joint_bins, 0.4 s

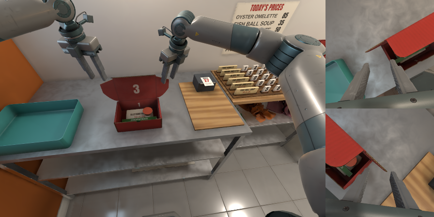R joints 94 30 -86 90 -93 83 -155, 713 -111 1038, 22 15 -96, 57 -82 0, 50. L joints 105 37 -92 91 97 -88 33, 681 202 1095, 14 -7 -99, -36 -93 2, 50. Torso joints 703. Base. Head -7 46. Camera 135 -9 1430, 69 -9 -72, -13 -99 0

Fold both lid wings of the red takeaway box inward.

129 128 128 129 128 128 129 100 114 136 125 131 114 156 84 100 127 128 128 128 128 128
